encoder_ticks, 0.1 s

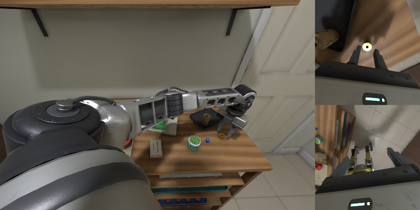R joints 138 45 -107 108 -53 98 -120, 361 -181 365, 0 0 -100, 0 -100 0, 110. L joints 67 19 -62 53 -119 92 28, 580 184 47, 0 0 -100, 0 -100 0, 38. Torso joints 448. Base. Head 53 37. Camera 92 70 496, 48 64 -60, 80 -60 0
3617,2558,830,3272,1441,3157,684,110,2806,2264,1346,2648,690,3092,2362,38,448,0,0,2048,2654,2470

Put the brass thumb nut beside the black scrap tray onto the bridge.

3616,2559,830,3272,1441,3157,683,110,2797,2263,1343,2641,686,3076,2357,38,448,0,0,2048,2653,2470
